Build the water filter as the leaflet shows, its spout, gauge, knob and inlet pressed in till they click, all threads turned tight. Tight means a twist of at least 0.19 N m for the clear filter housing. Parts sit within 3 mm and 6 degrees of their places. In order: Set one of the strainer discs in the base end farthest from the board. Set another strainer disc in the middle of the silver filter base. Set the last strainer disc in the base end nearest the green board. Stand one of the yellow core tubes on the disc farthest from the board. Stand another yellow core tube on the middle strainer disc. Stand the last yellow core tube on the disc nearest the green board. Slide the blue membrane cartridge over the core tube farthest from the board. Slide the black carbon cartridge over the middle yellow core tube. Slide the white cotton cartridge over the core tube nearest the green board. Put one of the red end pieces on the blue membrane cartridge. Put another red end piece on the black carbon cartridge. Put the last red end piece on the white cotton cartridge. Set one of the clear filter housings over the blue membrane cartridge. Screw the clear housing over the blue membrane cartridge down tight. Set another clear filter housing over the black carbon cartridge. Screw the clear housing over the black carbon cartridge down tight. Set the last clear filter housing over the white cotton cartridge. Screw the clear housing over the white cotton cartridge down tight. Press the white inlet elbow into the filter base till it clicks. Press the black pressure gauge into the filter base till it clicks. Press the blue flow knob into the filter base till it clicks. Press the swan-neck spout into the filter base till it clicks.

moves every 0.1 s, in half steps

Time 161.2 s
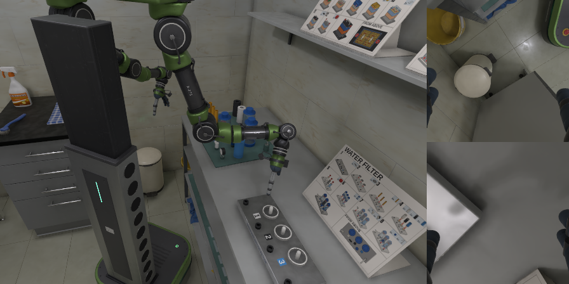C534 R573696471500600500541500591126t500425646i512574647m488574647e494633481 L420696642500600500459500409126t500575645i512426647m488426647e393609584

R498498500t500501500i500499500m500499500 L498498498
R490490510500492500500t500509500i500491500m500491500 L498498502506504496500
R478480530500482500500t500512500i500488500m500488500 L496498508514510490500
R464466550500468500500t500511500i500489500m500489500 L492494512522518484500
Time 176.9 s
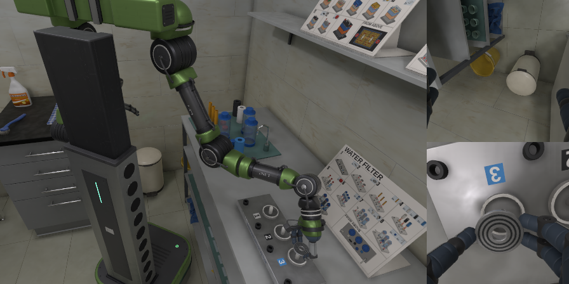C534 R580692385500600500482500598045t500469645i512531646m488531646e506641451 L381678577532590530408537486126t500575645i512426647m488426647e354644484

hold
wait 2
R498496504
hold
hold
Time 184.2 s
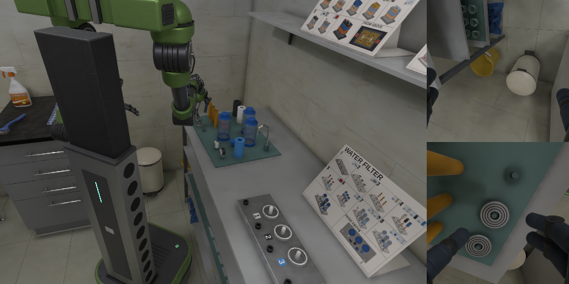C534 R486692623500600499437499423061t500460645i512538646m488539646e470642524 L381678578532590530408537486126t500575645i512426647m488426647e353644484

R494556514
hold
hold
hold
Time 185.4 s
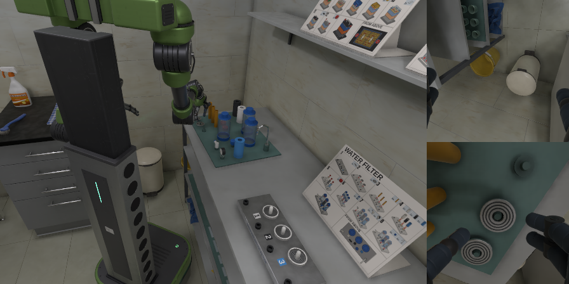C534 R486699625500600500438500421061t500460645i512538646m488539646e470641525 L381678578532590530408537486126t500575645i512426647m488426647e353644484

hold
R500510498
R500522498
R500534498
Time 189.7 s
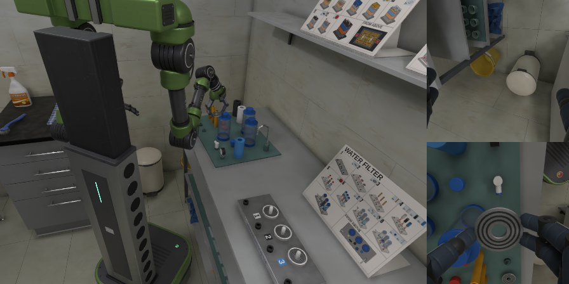C534 R510661567500600501406500467044t500469645i512532647m488530646e471652492 L381678577532590530408538486126t500575645i512426647m488426647e353644484

R562524342498544500500
R562526342498544498500
R562526340498544498500
R562526340498546498500
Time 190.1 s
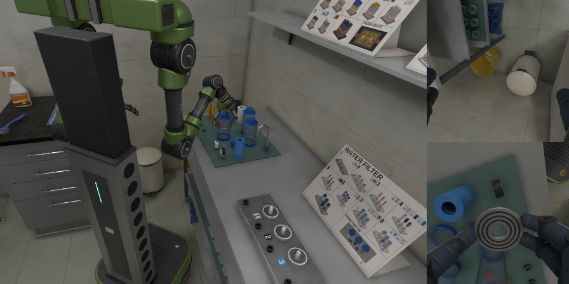C534 R520665543499600501401500490044t500469645i512532647m488530646e466653476 L381678577532590530408537486126t500575645i512426647m488426647e353644484

R564526340498546498500
R564528342498544498500
R562528342498544500500
R562528342498544500500
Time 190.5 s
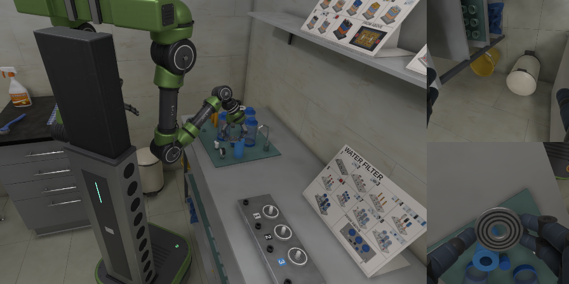C534 R531670515499600501401499517044t500469645i512532647m488530646e456652468 L381678577532590530408538486126t500575645i512426647m488426647e353644484

R562528342498546498500
R562528342498546498500
R562530342498544498500
R564530342498544498500
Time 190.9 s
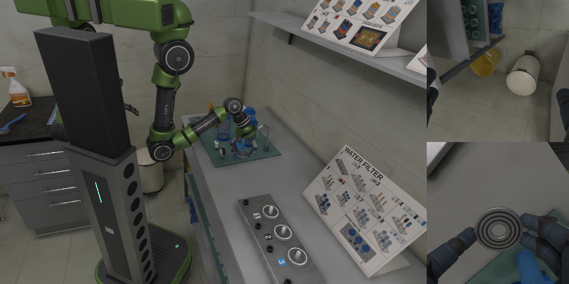C534 R541674491499600502408499540044t500469645i512532647m488530646e450652472 L381678577532590530408538486126t500575645i512426647m488426647e353644484

R564528342496544498500
R564528340496546498500
R564528340496546500500
R564528340498544500500
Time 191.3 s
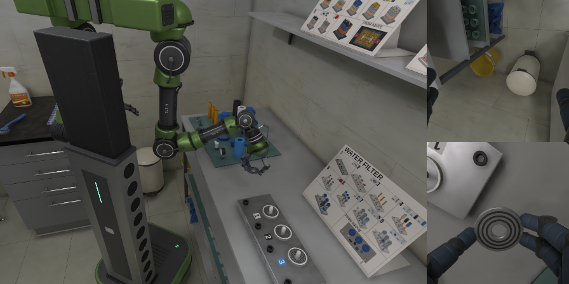C534 R549678470500600501419499558044t500469645i512532647m488530646e455653478 L381678577532590530408538486126t500575645i512426647m488426647e353644484

R564528340498544500500
R564528340498544498500
R564526340496546498500
R562526340496546498500
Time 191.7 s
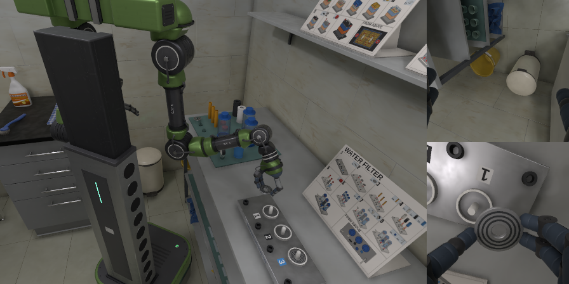C534 R560682446500600501435499576044t500469645i512532647m488530646e469654478 L381678577532590530408538486126t500575645i512426647m488426647e353644484

R562526340498546500500
R560528346498542500500
R556532356498540500500
R544538384498532500500
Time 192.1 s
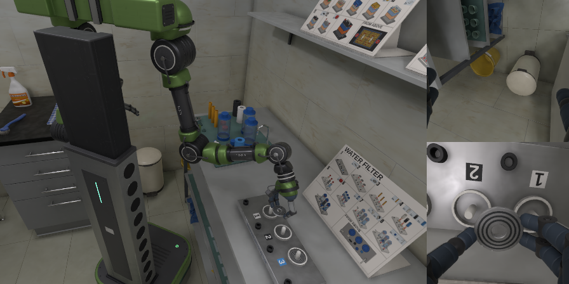C534 R570687419500600501456499590044t500469645i512532647m488530646e485651471 L381678577532590530408537486126t500575645i512426647m488426647e353644484

R528548420498522498500
R514544456
R506530482
R502514494t500510498i500489497
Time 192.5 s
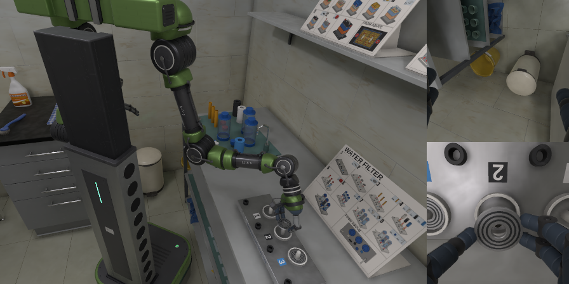C534 R573694412500600501463499593044t500469645i512532647m488530646e490650467 L381678577532590530408537486126t500575645i512426647m488426647e354644484

R500506498498502500500
hold
hold
R498498500
R498500500
